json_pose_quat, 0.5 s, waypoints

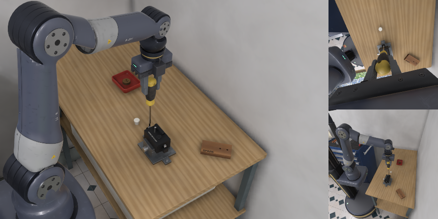R 467 76 241, -1 2 -100, 100 -4 -1, 33. Base. Camera -57 -607 997, 46 54 -70, 78 -62 4
{"arm": {"position": [0.467, 0.076, 0.241], "rotation": [0.013, -0.723, -0.691, -0.003], "gripper": 0.033}, "base": [0.000, 0.000, 0.000]}

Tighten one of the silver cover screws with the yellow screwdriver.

{"arm": {"position": [0.468, 0.078, 0.241], "rotation": [0.015, -0.229, -0.973, 0.005], "gripper": 0.023}}
